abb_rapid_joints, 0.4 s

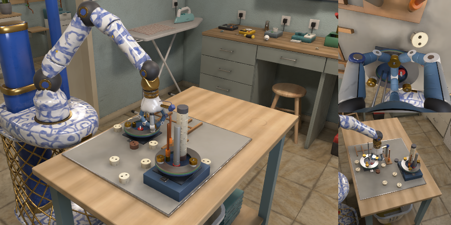R joints -45 31 -32 104 26 50 112, 488 172 890, 0 7 -100, -37 -93 -6, 19, tips 0 -18 132, 15 9 132, -16 9 132. Torso joints 486. Base. Camera 1227 -717 1538, -53 72 -45, 80 60 1
MoveAbsJ [-44.8,31.0,-32.0,104.1,25.6,50.4,111.9], vmax, fine, tool0;
g_MoveTo 19.4;
Set_thumb [0.0,-17.9,132.1];
Set_index [14.8,9.0,132.1];
Set_middle [-15.7,8.7,132.1];
Set_torso [486.2];
Set_base [0.0,0.0,0.0];

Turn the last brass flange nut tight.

MoveAbsJ [-40.8,30.7,-27.1,102.7,22.4,51.6,94.6], vmax, fine, tool0;
g_MoveTo 24.7;
Set_thumb [0.0,-20.2,132.4];
Set_index [17.9,10.1,131.9];
Set_middle [-18.6,10.4,131.7];
Set_base [0.0,0.1,0.0];
